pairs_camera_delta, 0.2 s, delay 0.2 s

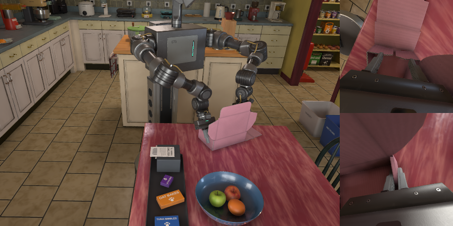R 214 149 1380, 23 97 -5, -90 20 -40, 9. L 394 70 1469, -2 88 47, 42 43 -80, 69. Base. Camera 832, 3 -88 -48

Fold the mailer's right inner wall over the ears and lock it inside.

R: position x=-3 y=+20 z=+9 rotation rx=+0.9 ry=-0.6 rz=-0.2 grip=-2 | L: position x=+2 y=+10 z=+7 rotation rx=+1.2 ry=-0.2 rz=+0.0 grip=+1 | base forward=+0 left=+0 turn_left=+0.0
